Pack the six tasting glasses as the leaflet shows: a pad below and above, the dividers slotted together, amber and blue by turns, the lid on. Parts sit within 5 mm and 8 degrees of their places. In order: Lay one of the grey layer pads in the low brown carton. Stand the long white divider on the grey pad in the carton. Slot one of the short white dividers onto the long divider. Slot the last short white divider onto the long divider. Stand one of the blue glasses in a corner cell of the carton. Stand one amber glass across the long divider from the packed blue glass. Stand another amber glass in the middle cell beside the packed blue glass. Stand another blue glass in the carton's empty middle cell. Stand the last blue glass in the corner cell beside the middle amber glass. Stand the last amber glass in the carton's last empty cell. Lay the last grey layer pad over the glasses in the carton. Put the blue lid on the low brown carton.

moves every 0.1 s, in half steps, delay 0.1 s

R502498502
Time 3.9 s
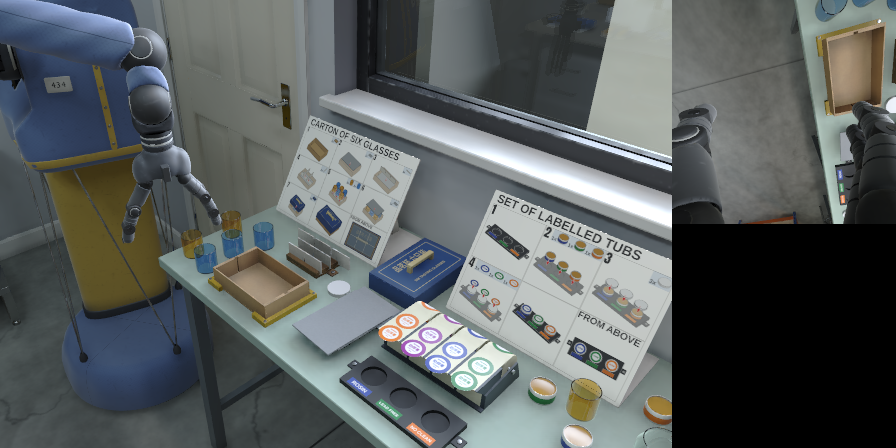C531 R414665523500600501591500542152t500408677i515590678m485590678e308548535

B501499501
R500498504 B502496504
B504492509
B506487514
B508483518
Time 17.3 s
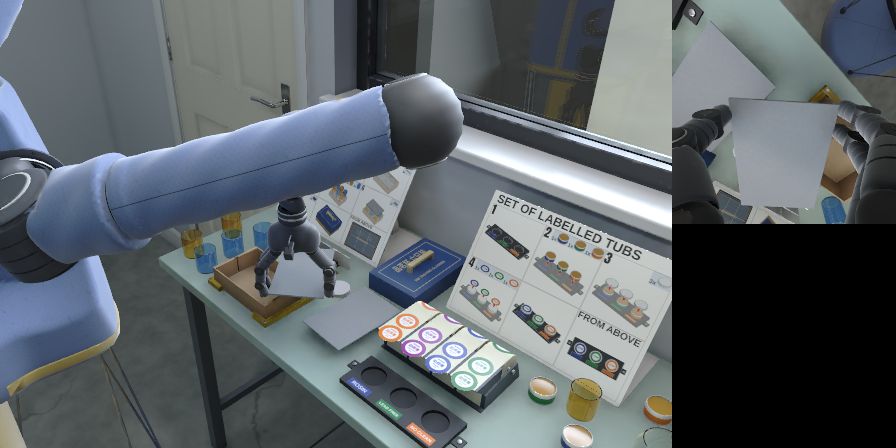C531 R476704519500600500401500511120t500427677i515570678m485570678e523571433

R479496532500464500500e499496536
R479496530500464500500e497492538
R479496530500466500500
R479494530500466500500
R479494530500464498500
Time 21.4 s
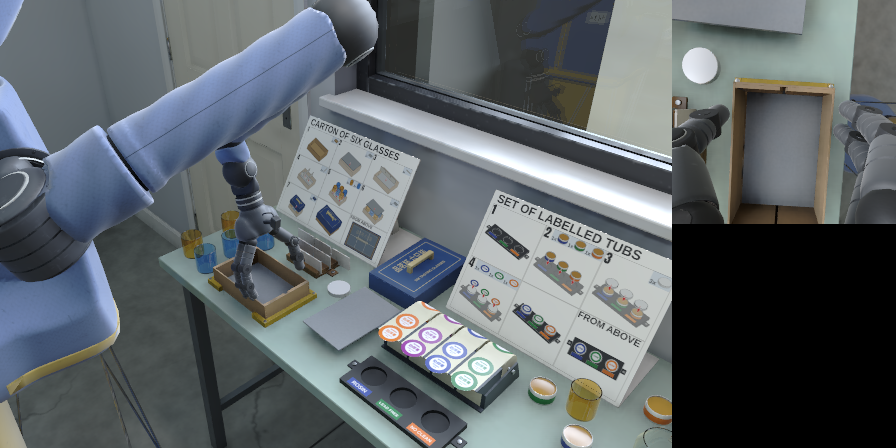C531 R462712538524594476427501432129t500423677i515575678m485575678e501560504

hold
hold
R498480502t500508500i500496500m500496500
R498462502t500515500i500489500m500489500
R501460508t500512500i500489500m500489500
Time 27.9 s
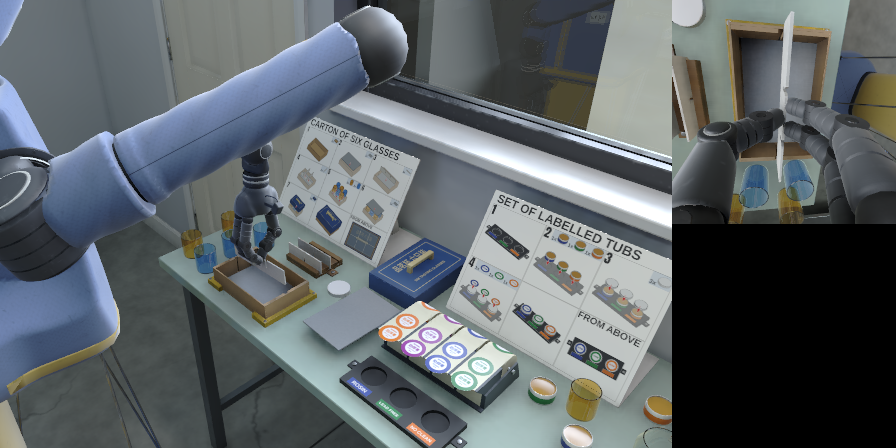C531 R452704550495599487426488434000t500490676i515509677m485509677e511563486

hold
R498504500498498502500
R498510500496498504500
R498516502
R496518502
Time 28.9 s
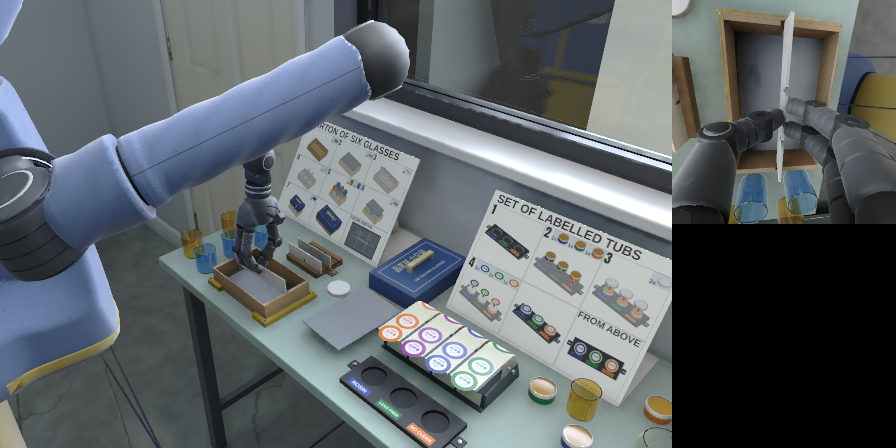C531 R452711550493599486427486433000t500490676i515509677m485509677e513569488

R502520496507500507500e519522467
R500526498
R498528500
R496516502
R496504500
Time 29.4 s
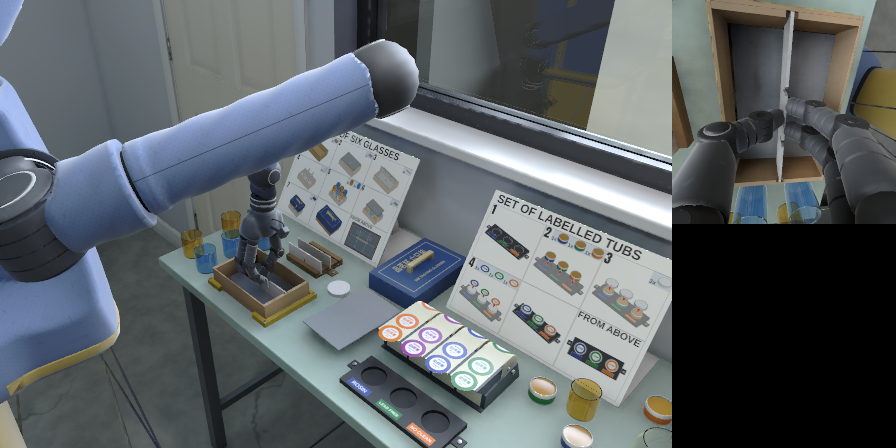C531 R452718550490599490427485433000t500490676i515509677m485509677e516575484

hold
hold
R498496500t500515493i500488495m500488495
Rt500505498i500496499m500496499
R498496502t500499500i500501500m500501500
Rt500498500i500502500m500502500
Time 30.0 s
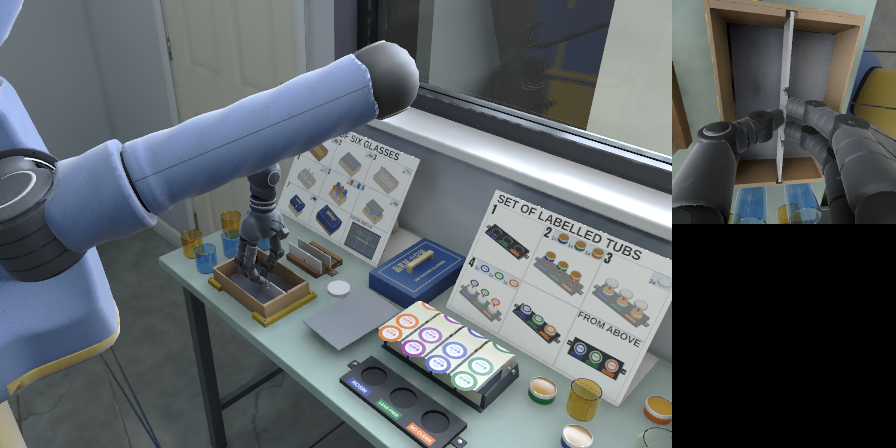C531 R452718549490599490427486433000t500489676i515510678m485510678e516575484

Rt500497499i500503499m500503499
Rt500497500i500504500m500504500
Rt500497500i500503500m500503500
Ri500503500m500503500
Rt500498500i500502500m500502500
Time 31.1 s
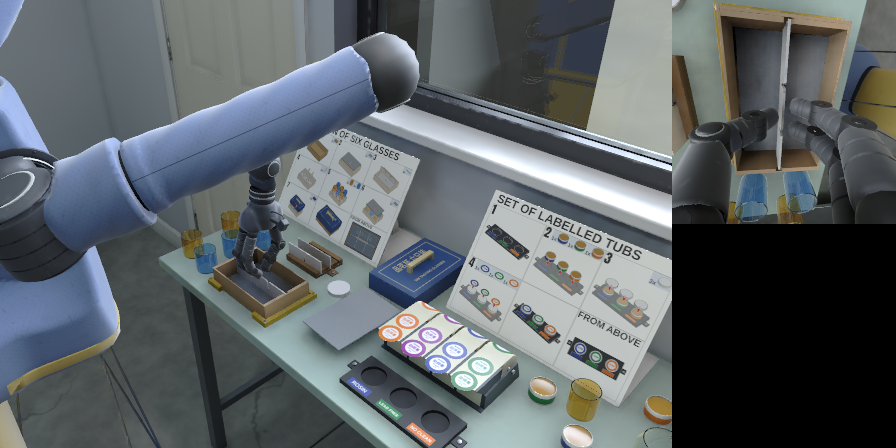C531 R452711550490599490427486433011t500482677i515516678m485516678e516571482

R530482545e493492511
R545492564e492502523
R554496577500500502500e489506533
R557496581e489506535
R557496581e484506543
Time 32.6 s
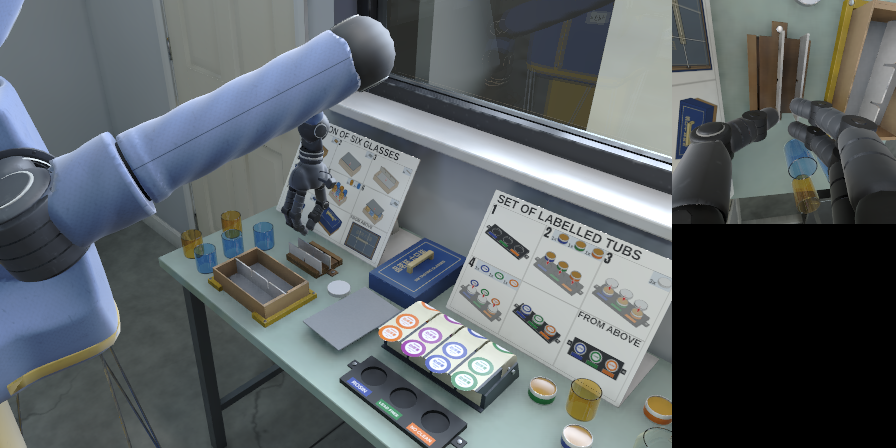C531 R479706586489599489428484433011t500482677i515516678m485516678e508569499

R496512500
R496528500
R496540500
R498542500500502500500
R498536500e503526510
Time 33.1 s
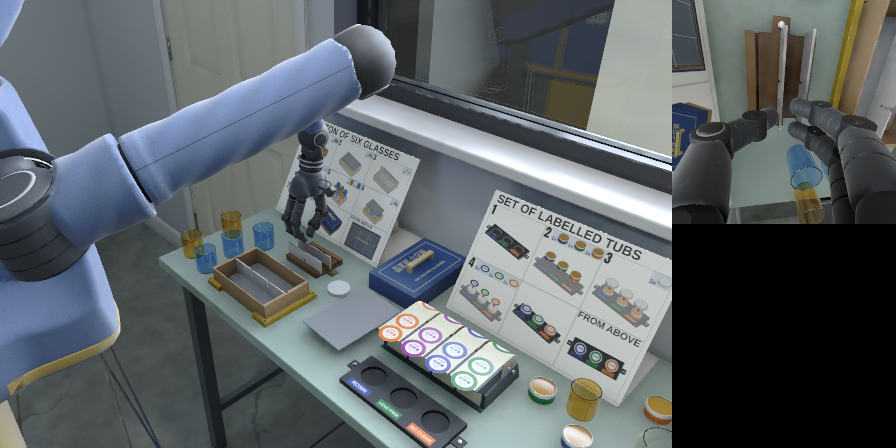C531 R478713586488599489428484433011t500482677i515516678m485516678e508573500

R498528500500500500500e499518512
R496512500
hold
hold
R498498500
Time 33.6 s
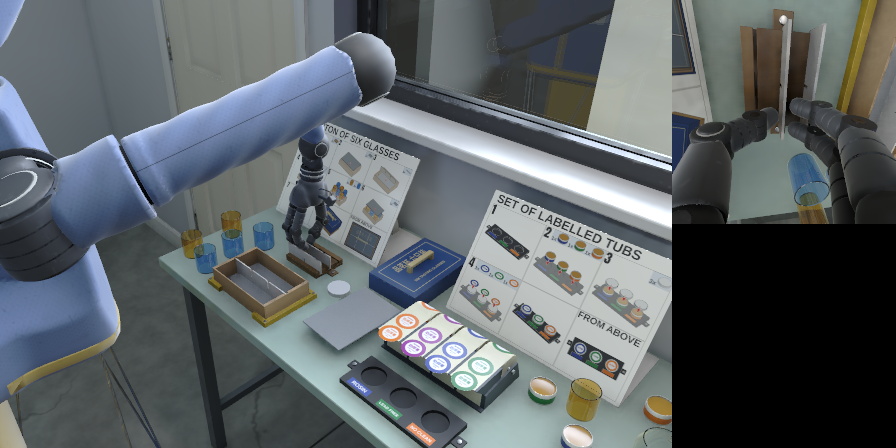C531 R478718586488599489427484433011t500482677i515516678m485516678e509576502

Rt500505500i500497501m500497501
R498500502t500506500i500496501m500496501
Ri500496500m500495500
Rt500506500i500494500m500494500
R498498500i500494500m500494500
Rt500501500i500498500m500499500
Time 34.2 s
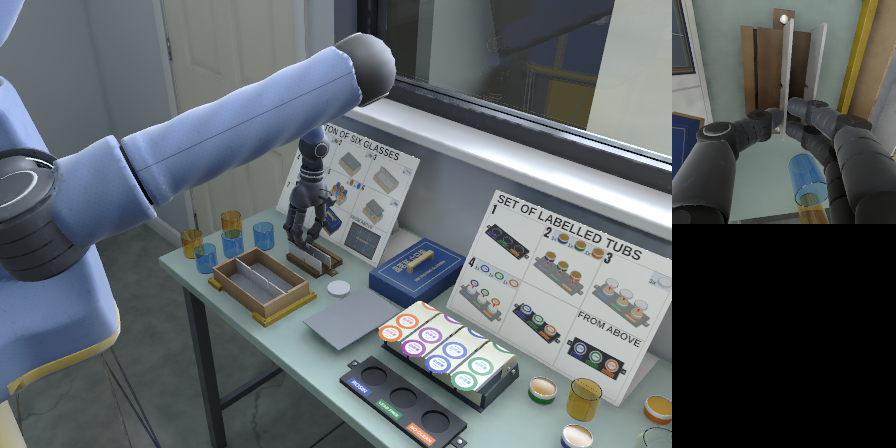C531 R479718586488599489427484433001t500488677i515512678m485512679e509577502

Rt500509495i500494496m500493496
Rt500518490i500488493m500487493
Rt500524487i500483491m500482491
Rt500522488
hold
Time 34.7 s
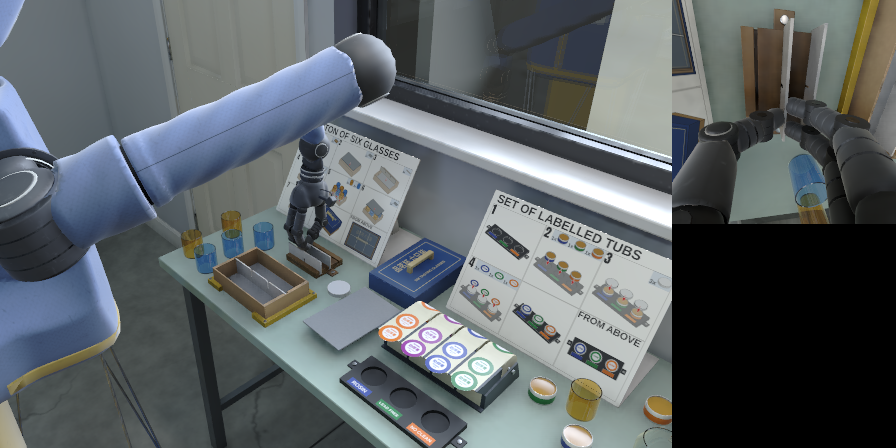C531 R479718586488599489427484433000t500490676i515510677m485510678e509577502

Ri500484493
hold
hold
hold
hold
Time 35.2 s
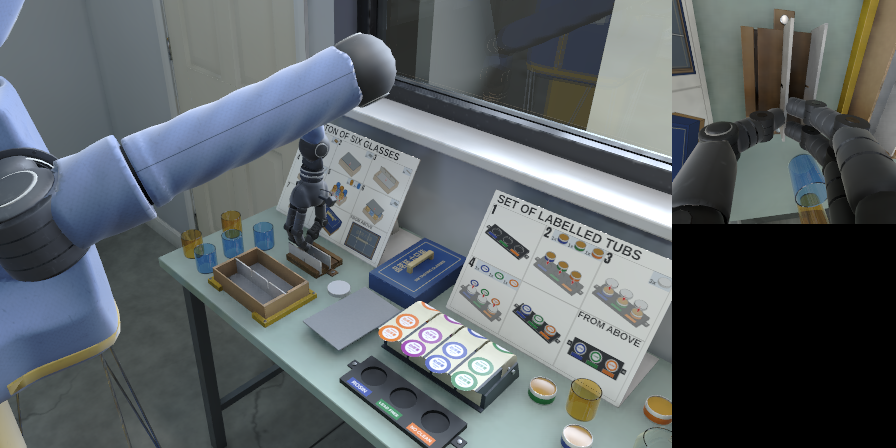C531 R479718586488599489427484433000t500490676i515510677m485510678e509577502

hold
hold
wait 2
R496478500
R496456500
R496434500
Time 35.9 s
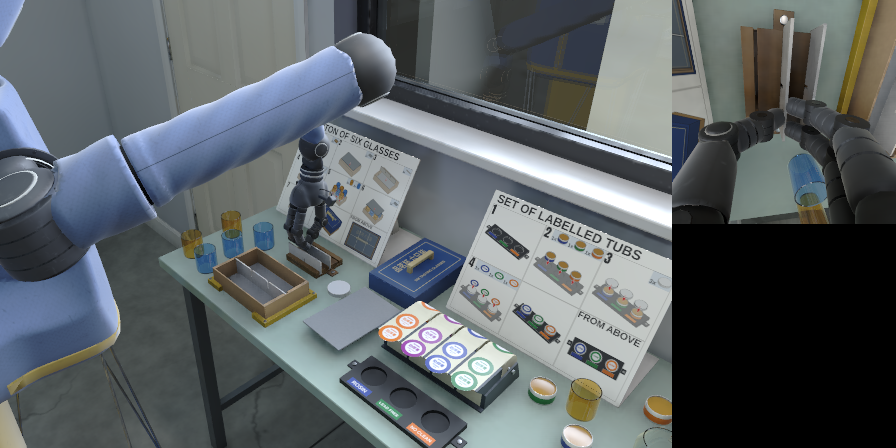C531 R479717586488599489427484433000t500490676i515510677m485510678e509576501

R496426500500502500500
R494440498498508500500
R491458493498514500500
R485480489498522500500
R481492484498530498500e512506481
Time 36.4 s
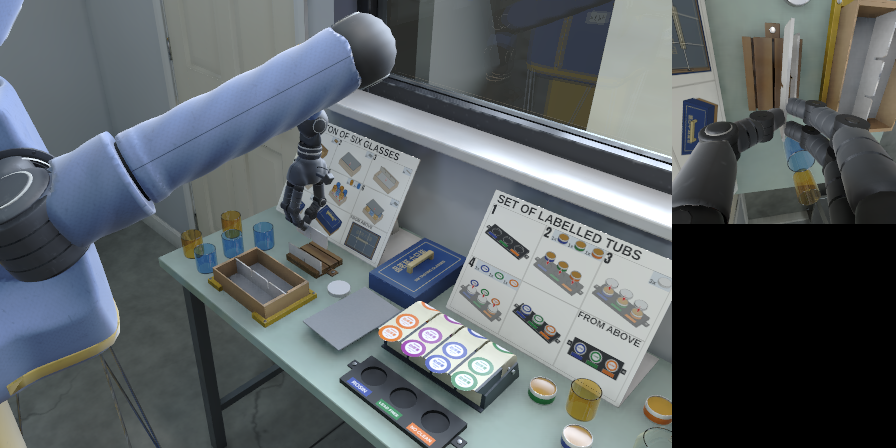C531 R478701585488599490423484438000t500490676i515510677m485510678e508567496

R477498482498536498500e514512479
R476498480498536498500e516516477
R476498480498536500500e516518477
R475496482498536500500
R475498482498536500500
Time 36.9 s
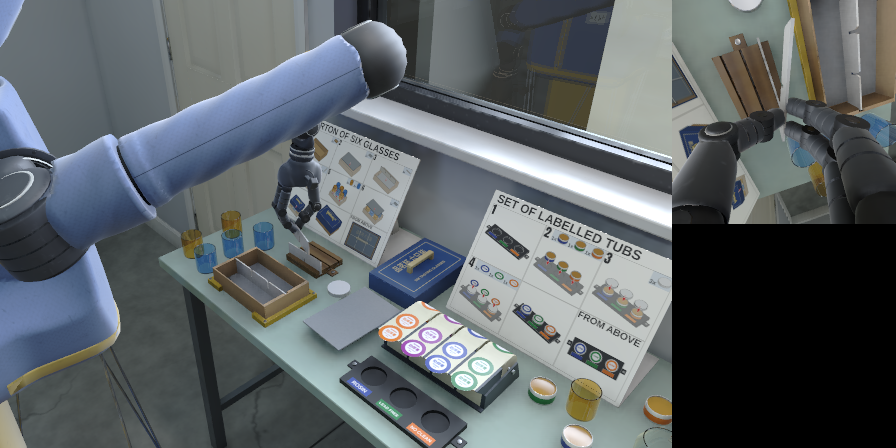C531 R472700580487599493407485465000t500490676i515510677m485510678e512569490

R475498482498538500500
R476496480498536500500
R476496480498536500500
R477498482498536500500
R478498480496536500500e509512483
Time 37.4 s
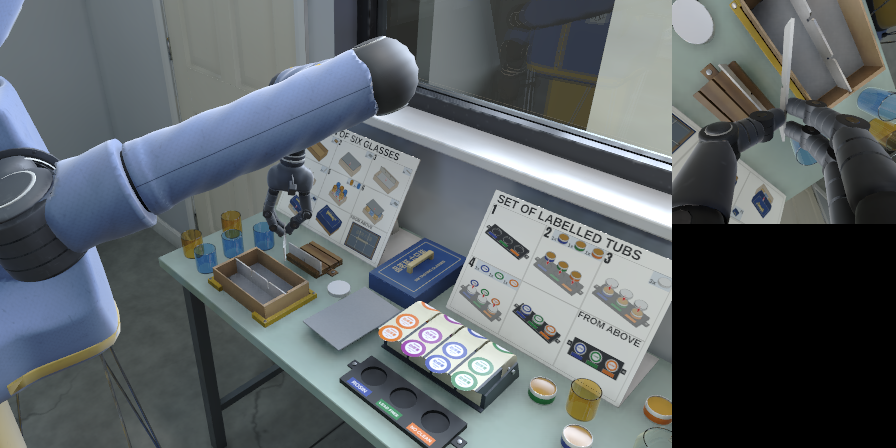C531 R466700574485599496401485500000t500490676i515510677m485510678e516574483

R476498480496536500500e507508485
R475496482498536500500
R475496482498536500500
R476498480498536500500
R478498480498536500500
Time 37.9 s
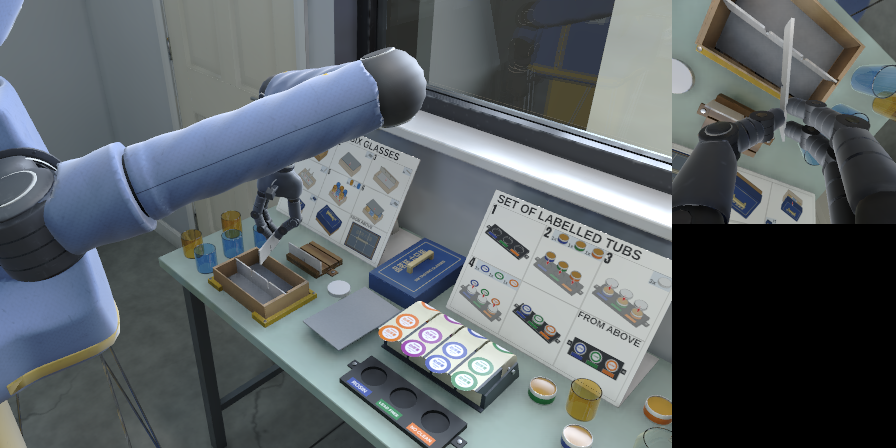C531 R461700569485599499406486531000t500490676i515510677m485510678e519577478

R477496482498536500500
R475496482498536502500
R475498482498536502500e505510484
R479502484498530500500
R483506489498524500500
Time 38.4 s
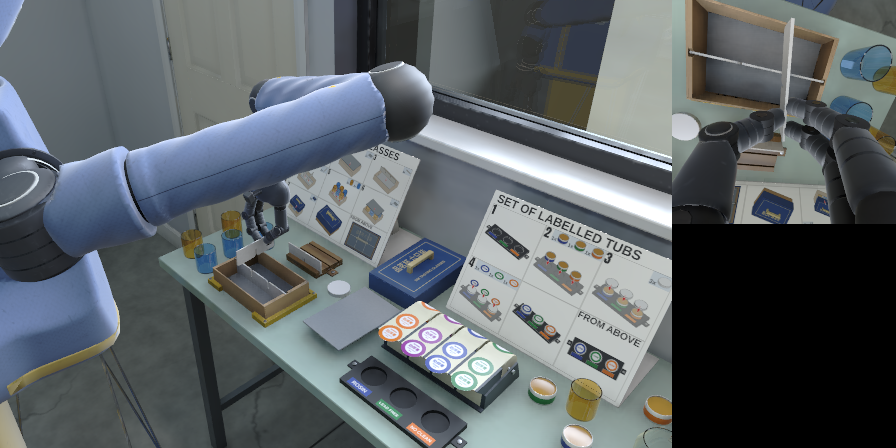C531 R455700564485599502423487562000t500490676i515510677m485510678e521580474

R489518491498514502500
R494528496500506502500
R496520500500502500500
hold
hold
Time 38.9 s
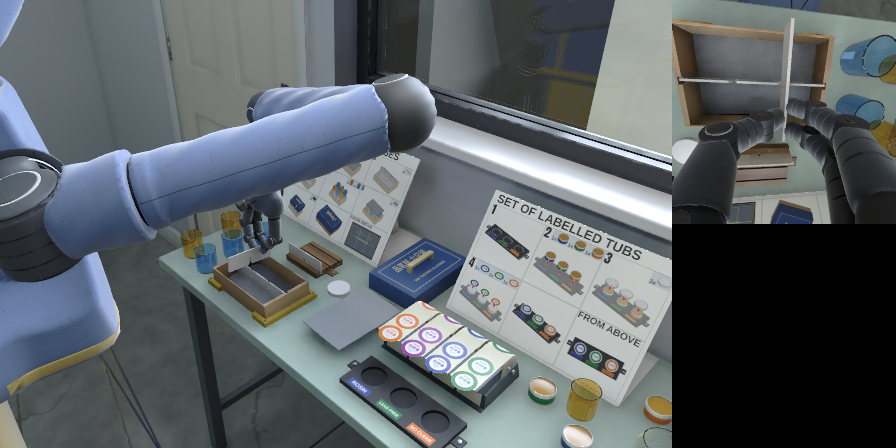C531 R453705561485599503433487574000t500490676i515510677m485510678e522585473

hold
R498504498502500500500
R500512498504500502500
R500518500
R500520502
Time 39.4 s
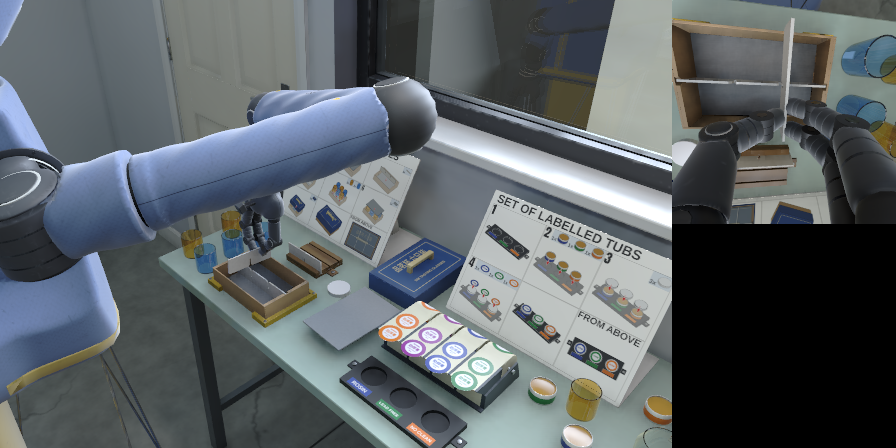C531 R453706561484599504433486573000t500490676i515510677m485510678e523586472

R500518504
R498518502502500498500
R496516498504500494500
R494512496507500493500
R492510497507500491500e502500498
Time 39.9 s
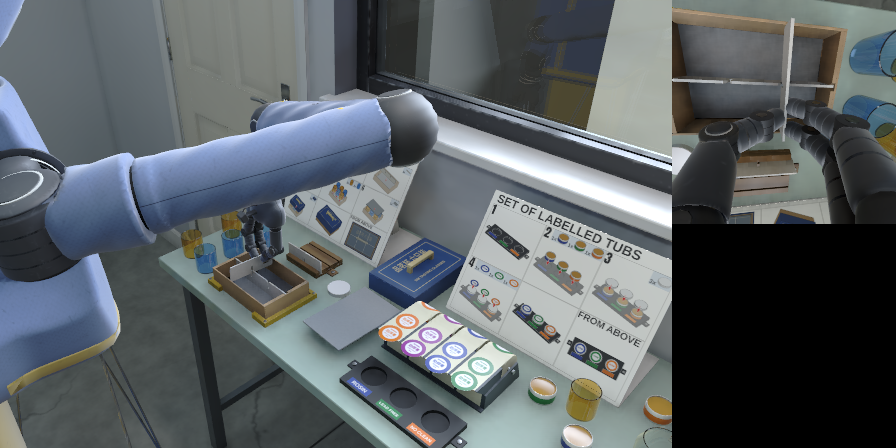C531 R453712561485599506433486573000t500490676i515510677m485510678e523591472

R492516497507500493500
R494522500504500494500
R498528500
R498518500
hold
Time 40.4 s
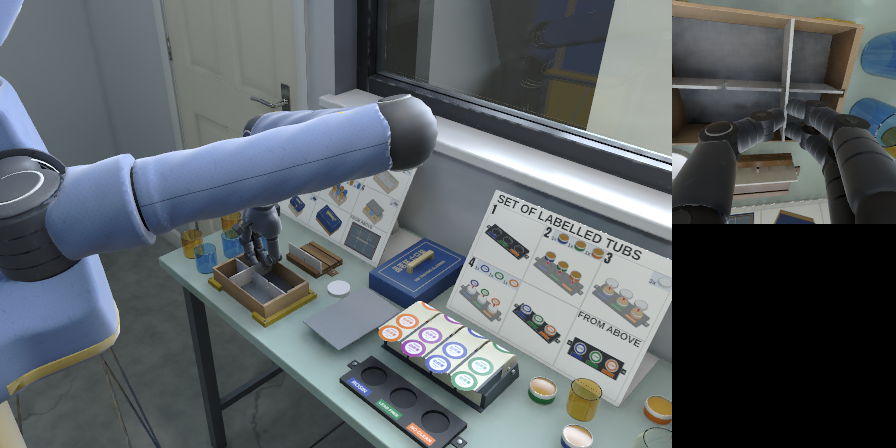C531 R452717561491599511432486572000t500490676i515510677m485510678e523593473

hold
hold
Rt500511495i500492497m500491496
R498496500t500501500i500499500m500499500
Rt500499500i500501500m500501500
Rt500498500i500503500m500503500
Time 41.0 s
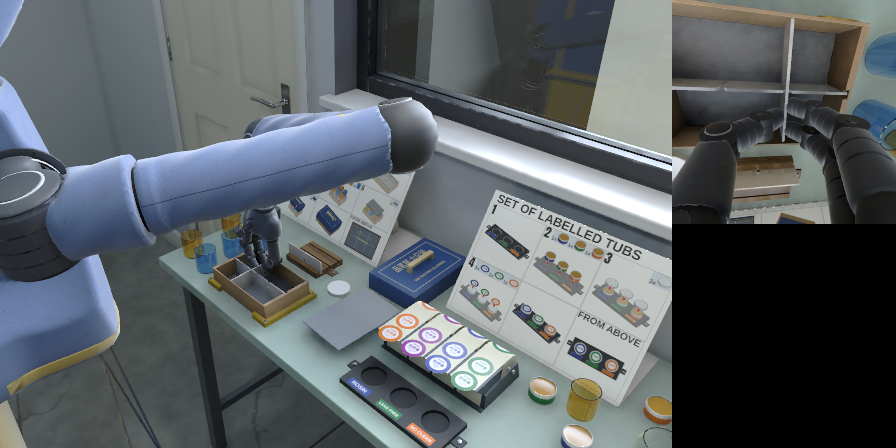C531 R452718561491599511432486572000t500490676i515511678m485510678e523594473

Rt500497499i500504499m500504499
Rt500495500i500505500m500505500
Rt500495500i500503500
hold
R498494502
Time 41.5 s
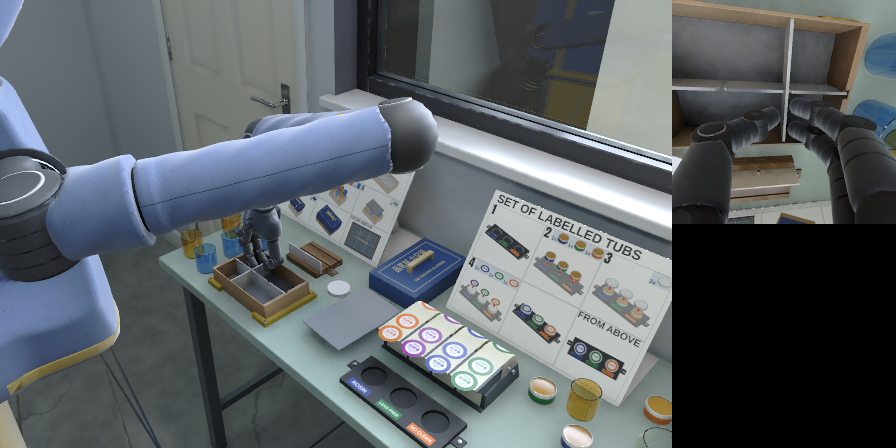C531 R452718561491599511433486572010t500483676i515516678m485516678e523594473

R498478502
R496460500
R496448500500498500500e497464488
R500446502500496500500e497462486
R503464506500488500500e497476492
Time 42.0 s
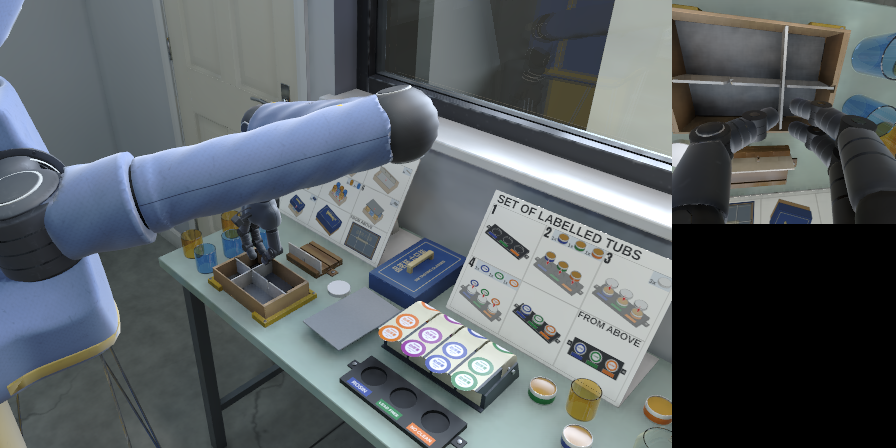C531 R452709561491599511432485572011t500482676i515516678m485517678e523589472

R507484511498480500500
R511496513498472500500
R515498515500466500500
R515496517500464500500
R513496517500464500500
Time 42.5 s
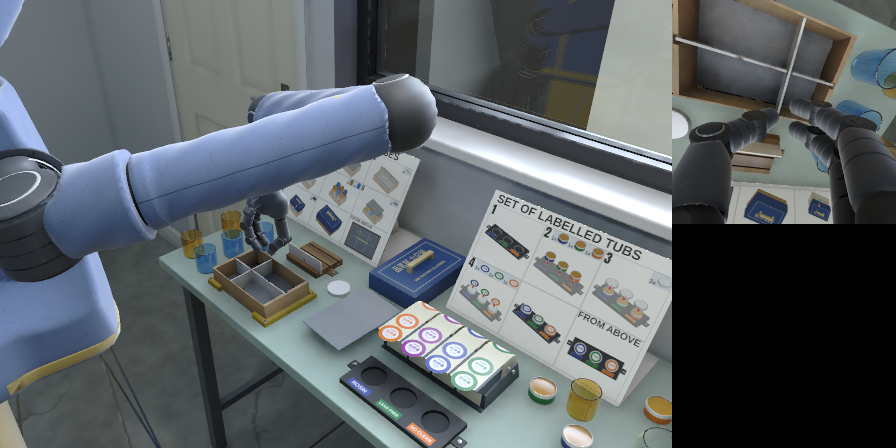C531 R456706564488599508416486553011t500482676i515516678m485517678e522584472

R515496517500464500500e495490510
R515498517500464500500e495488512
R515496517500464500500e495490514
R515498517500464500500e493490517
R515498517500464500500
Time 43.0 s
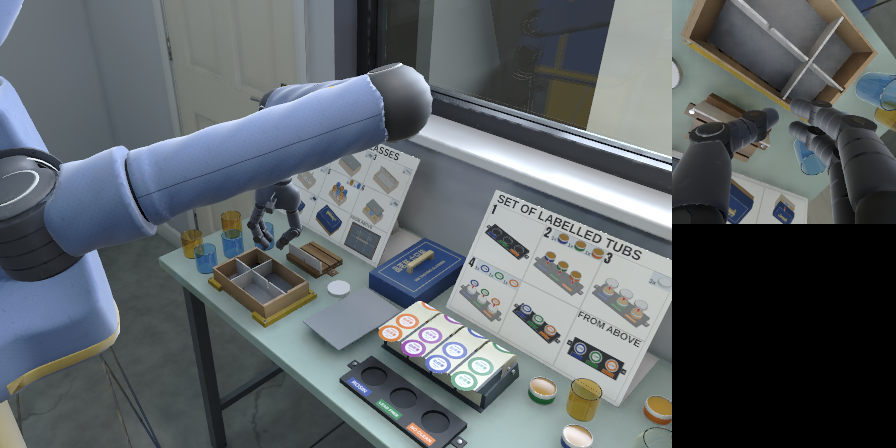C531 R460706568485599503403485521011t500482676i515516678m485517678e520581476

R515498517500464500500
R515496515500462500500
R515496515500464498500
R515496517500464498500
R513498517500464500500
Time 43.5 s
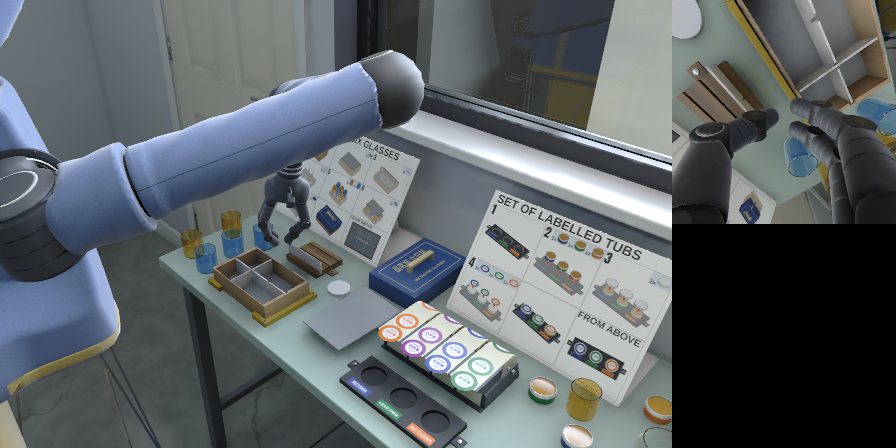C531 R465706573485599498402485486011t500482676i515516678m485517678e518578481

R515498517500464500500e486484527
R515498517500462500500
R515496517500464498500
R513496517500464498500
R513496517500464500500
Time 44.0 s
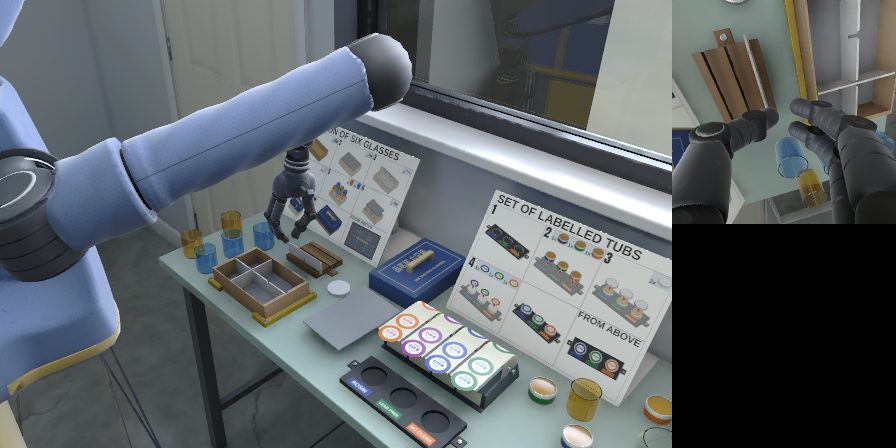C531 R470706577486599493413485453011t500482676i515516678m485517678e514573489

R511498515498468500500
R509498511498476498500
R505498506500484498500
R502496504500490500500
hold
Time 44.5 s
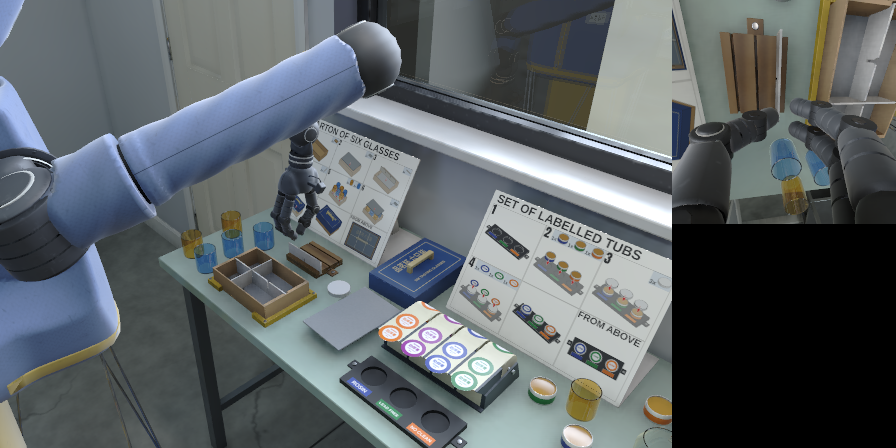C531 R473706580488599489427484434011t500482676i515516678m485517678e510570495

hold
hold
R496514500
R496528500502502498500e503518506
R498538500
R498542500
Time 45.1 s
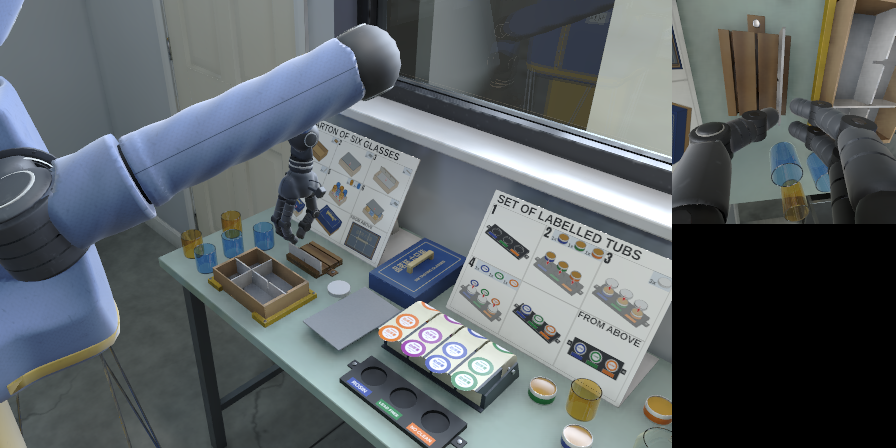C531 R473709580488599489427484433011t500482676i515516678m485517678e510572496

R498540498
R498528500
R496514500
hold
hold
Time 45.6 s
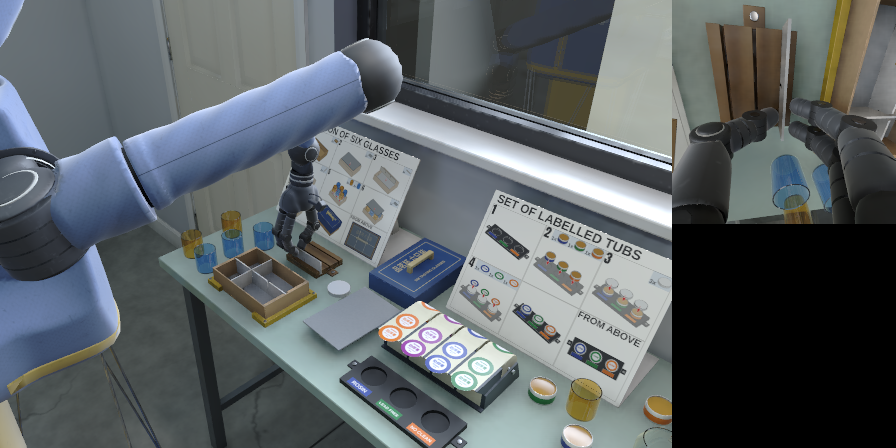C531 R472718580489599490427485434011t500482676i515516678m485517678e511578498

hold
R498498502t500504500i500497500m500496500
R498500502t500505500i500496500m500495500
Rm500495500
Rt500505500i500496500m500495500
Rt500505500i500496500m500495500
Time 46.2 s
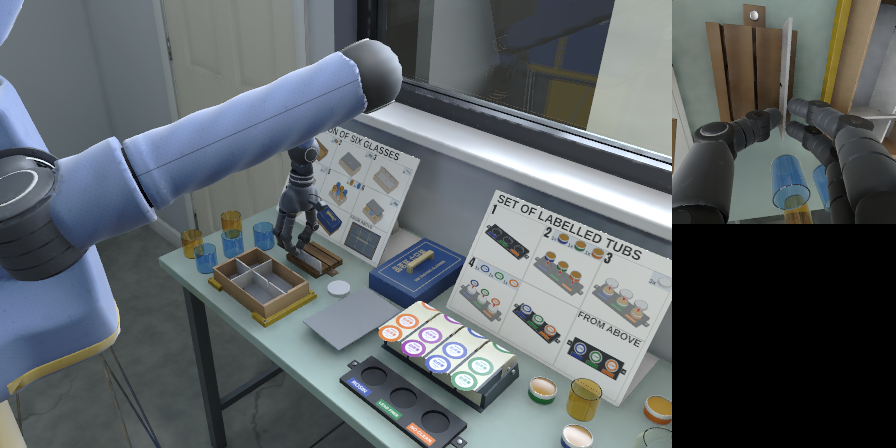C531 R472718580489599490427485434003t500487676i515513678m485512678e511578498

Rt500499500i500496500m500498500
Rt500504498i500498499m500496498
Rt500513494i500492496m500490495
Rt500522489i500487493m500484492
Rt500523488i500485493m500483492
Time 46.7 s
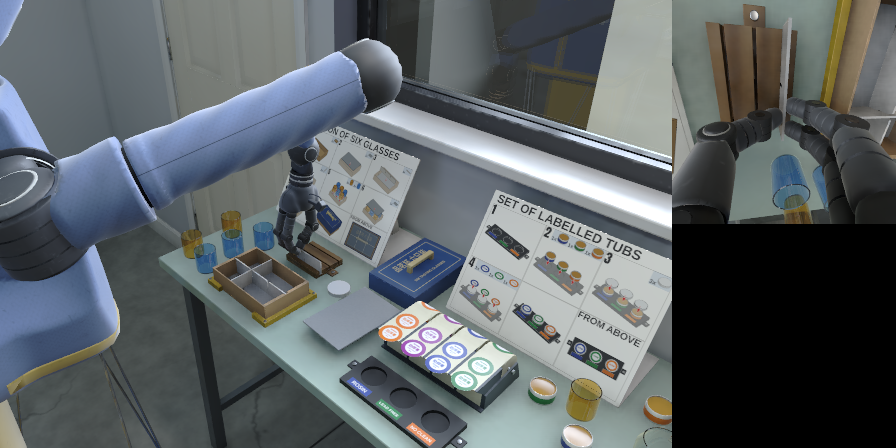C531 R472718580489599490427485434000t500488676i515510678m485510678e511578498

R498494500i500485493m500483492
R498478500
R498458500
R496438500e491458491
R496426498e491454487
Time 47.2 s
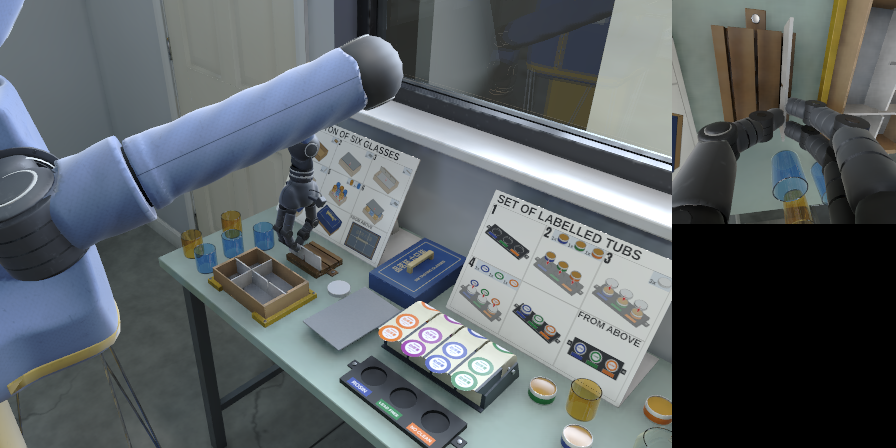C531 R473714580489599490427485434000t500490676i515509677m485509678e511575497

R494436496498506500500e498468482
R497458492498514500500e501482482
R493482485498524500500
R492492479498530498500
R492498475498534498500
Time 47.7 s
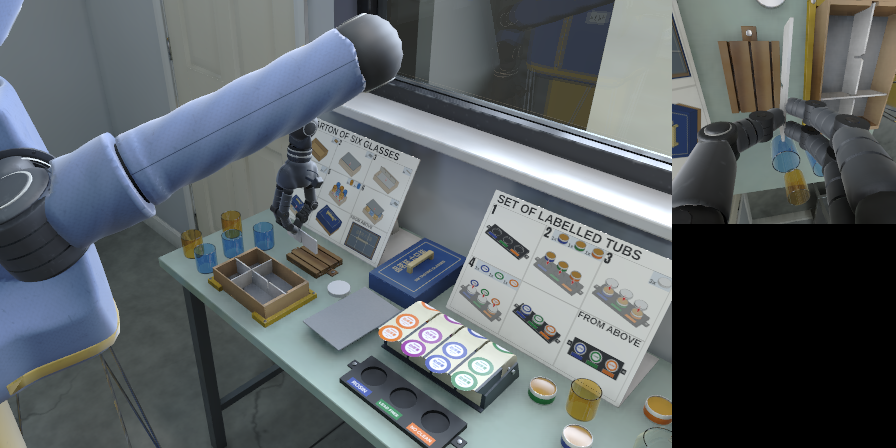C531 R472701578488599491420485442000t500490676i515509677m485509678e511567491

R490498477498536500500
R488498475498536500500
R490498475498536500500
R490496475498536498500
R490496475498536498500e512510471
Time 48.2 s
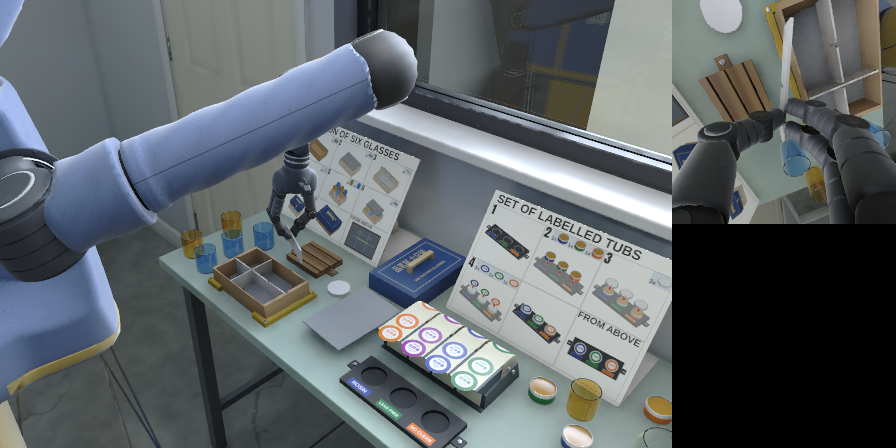C531 R470701572487599493406485468000t500490676i515509677m485509678e516571482

R490498475498536500500e513510469
R490498475498536500500
R490498475496536500500
R490496475496536500500
R490498475498536500500
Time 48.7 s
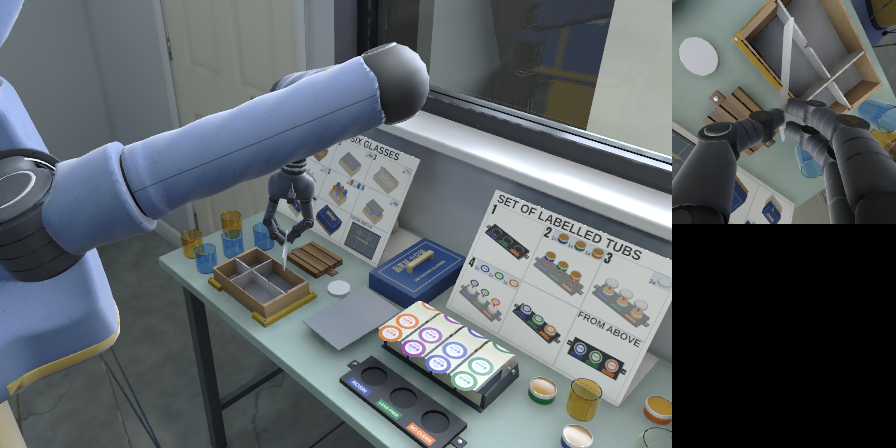C531 R468700564486599496401486507000t500490676i515509677m485509678e519574474

R490498475498538500500
R490496475498536500500e511510467
R490496475498536500500e509508469
R490496475498536502500e509512467
R488498475498536502500
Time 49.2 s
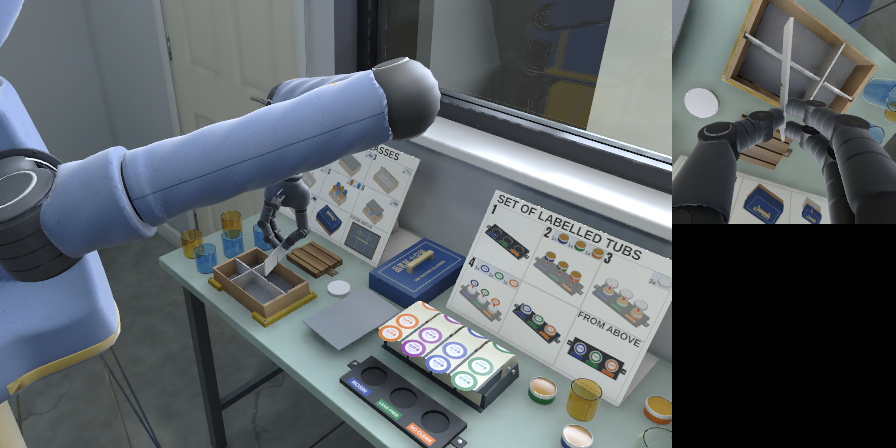C531 R466700557486599499409487540000t500490676i515509677m485509678e522577466

R490498475498536500500
R490498477496534500500
R492500481498530502500
R491506485498524502500
R495518490498516500500
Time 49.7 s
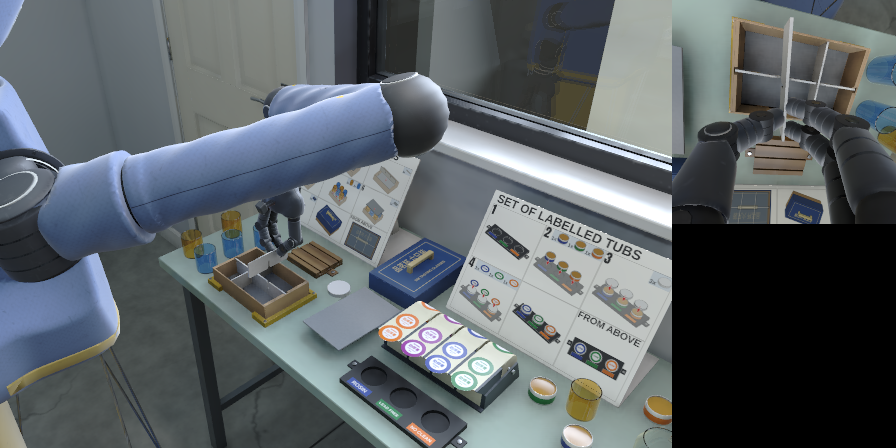C531 R464700551485599502428488568000t500490676i515509677m485509678e524580458

R496526496500508500500
R496518498e502512496
R498506500
hold
hold
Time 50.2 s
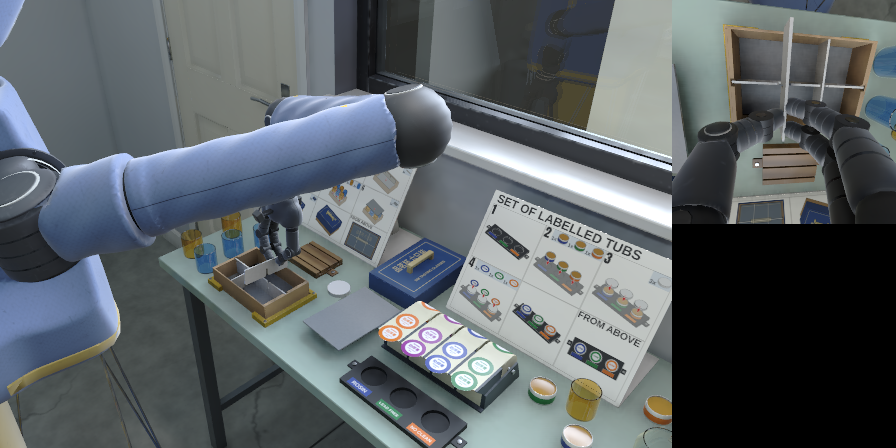C531 R464705549485599503433488573000t500490676i515509677m485509678e525583457

R498506498502500500500
R498514498
R500518500
R500518504
R498518504502502500500
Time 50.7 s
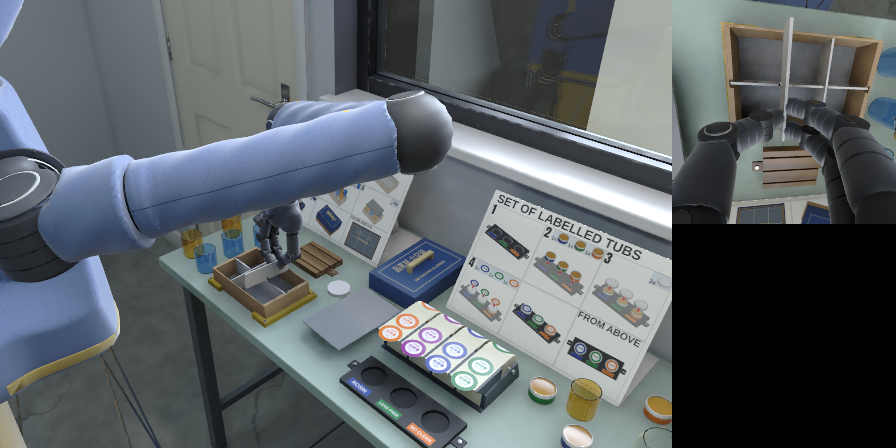C531 R464708549484599504433487573000t500490676i515509677m485509678e525586456

R498516502502502498500
R496514498504500494500
R494512498507500493500
R492512497507500493500
R492514497507500493500
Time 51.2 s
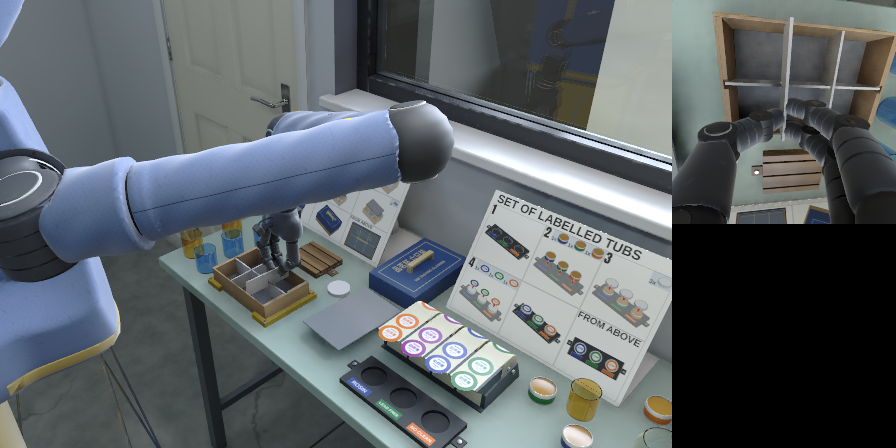C531 R464713549487599507434486573000t500490676i515509677m485509678e526589456

R496522498
R498528500
R496518500
hold
hold
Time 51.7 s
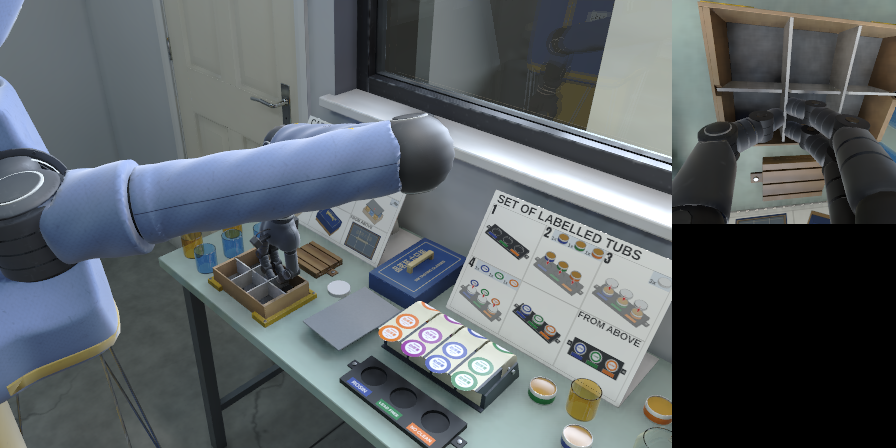C531 R464718549490599510433486573000t500490676i515509677m485509678e527594456

Rt500516492i500488495m500487494
R498496500t500506498i500496499m500495499
Rt500499500i500501500m500501500e500494496
Rt500498500i500502500m500502500
Rt500497499i500503499m500503499
Rt500496500i500504500m500504500
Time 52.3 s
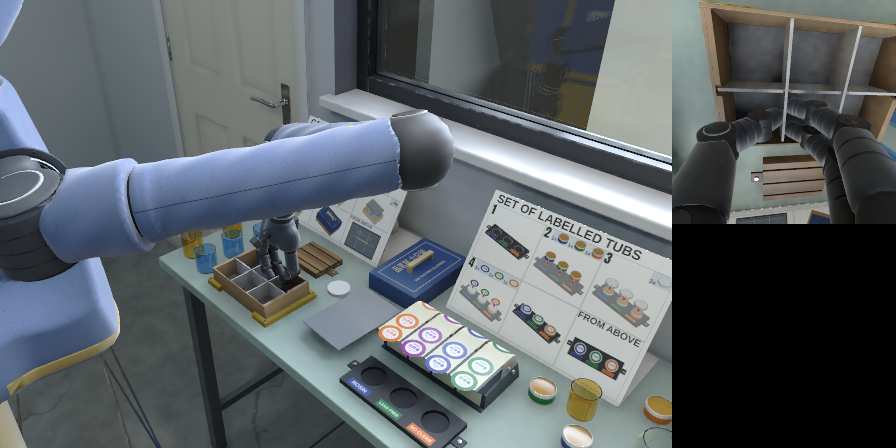C531 R464718549490599510433486573001t500488677i515511678m485511678e527592456

Rt500495500i500505500m500505500
Ri500503500
R498494502t500496500i500504500m500504500
R498480502t500489500i500511501m500512500
R496462502t500481500i500519501m500519500
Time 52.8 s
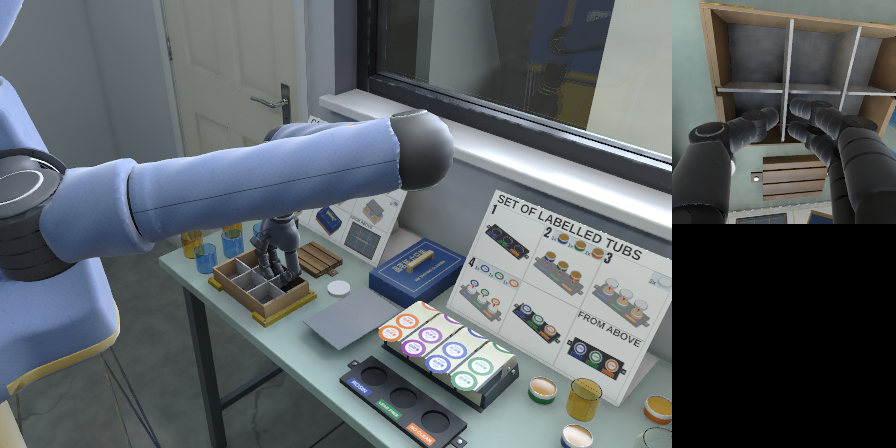C531 R464718549490599510433486573012t500482676i515516677m485517678e527592456

R496448504t500476500i500524500m500524500
R493444513500498498500t500483500i500518500
R487456537498496498500e487466539
R481474561494494498500
R475480584494494496500
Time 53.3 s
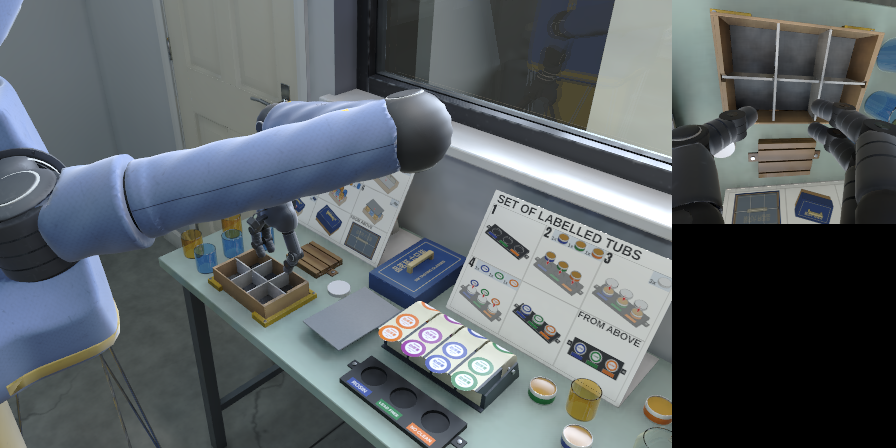C531 R462706552491599510432487572063t500457676i515542678m485542678e525584459

R472480598495494494500
R470480600495492494500e460478615
R470480600495492494500e455476613
R470480598497492494500e451482606
R472480594497492494500
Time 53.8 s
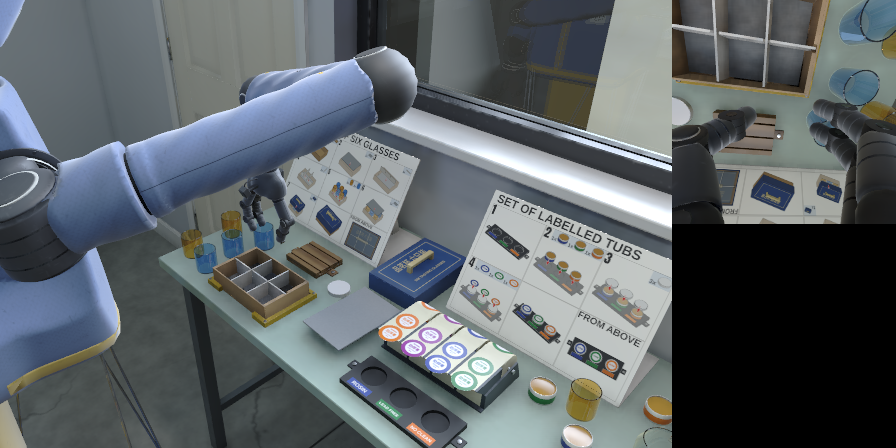C531 R455701578495600503427494568064t500456676i515543678m485543678e514578490

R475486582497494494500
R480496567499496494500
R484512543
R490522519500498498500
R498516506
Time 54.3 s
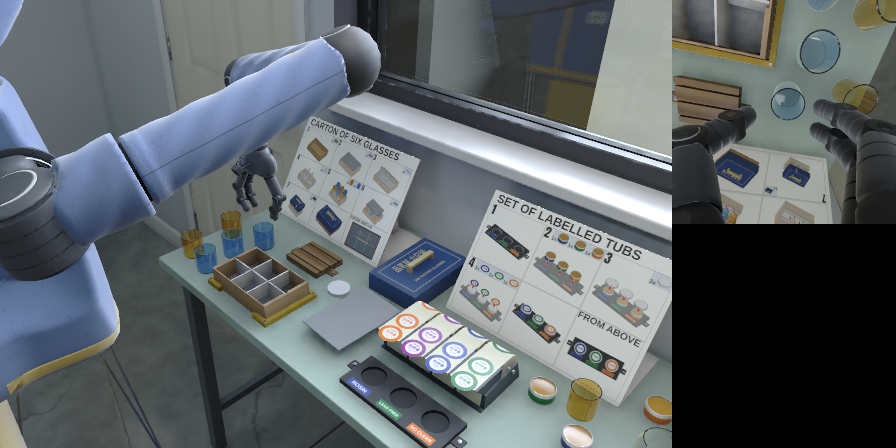C531 R450699597500600500423500564065t500456676i515543678m485543678e503576511

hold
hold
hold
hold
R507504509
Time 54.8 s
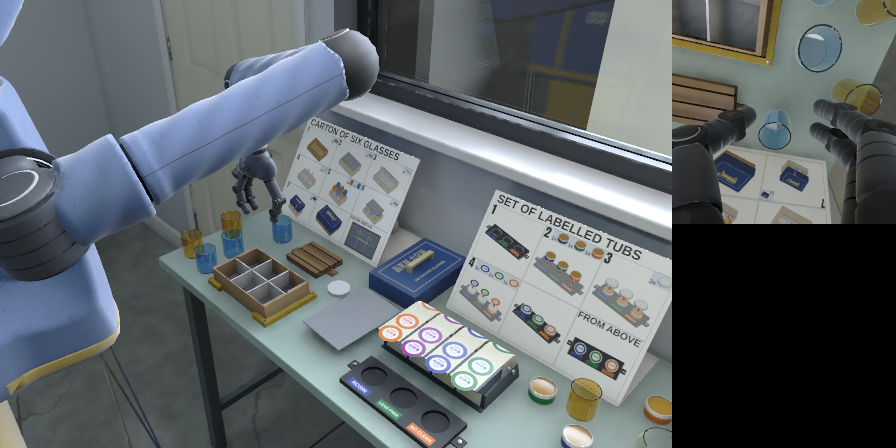C531 R449702599500600500423500564065t500456676i515543678m485543678e503578512

R521510518e500508504
R532518527e500510506
R540522531
R532530525
R519536514
